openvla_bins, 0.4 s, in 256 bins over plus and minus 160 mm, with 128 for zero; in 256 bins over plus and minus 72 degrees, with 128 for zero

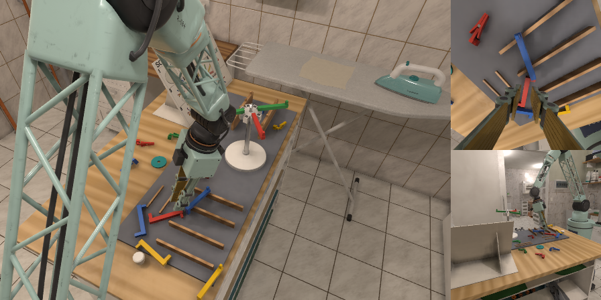R -146 157 960, -35 73 58, 38 68 -63, 25. Base. Camera 1726, 3 -70 -72

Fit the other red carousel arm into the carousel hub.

125 135 132 126 129 130 36 128 128 128
